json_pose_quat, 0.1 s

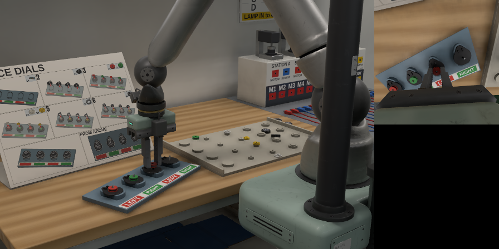R 404 231 47, 0 0 -100, -2 -100 0, 20. Base. Camera -608 863 507, 77 -56 -29, -59 -81 0
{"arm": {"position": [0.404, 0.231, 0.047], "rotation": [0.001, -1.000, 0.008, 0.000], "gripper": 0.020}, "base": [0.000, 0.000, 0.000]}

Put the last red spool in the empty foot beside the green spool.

{"arm": {"position": [0.404, 0.231, 0.041], "rotation": [0.001, -1.000, 0.009, -0.001], "gripper": 0.011}}
